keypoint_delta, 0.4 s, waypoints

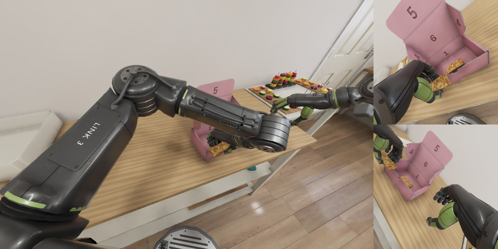R 377 323 375, -16 98 14, -73 -21 65, 51, tips 15 14 124, 21 80 125, 4 80 125, -13 80 122, -28 83 109. L 133 383 289, -3 100 5, 44 6 -90, 30, tips 15 -23 124, 21 -68 125, 5 -68 125, -13 -68 121, -28 -64 109. Base. Head 8 43. Camera 496, 0 68 73, 100 0 0

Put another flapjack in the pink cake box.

R501500499502500498496498503t500500500i500501500m500500500r500500500l500500500 L529508579495499515510500490t499490498i500506498m500503499r500502500l500499500 E500500
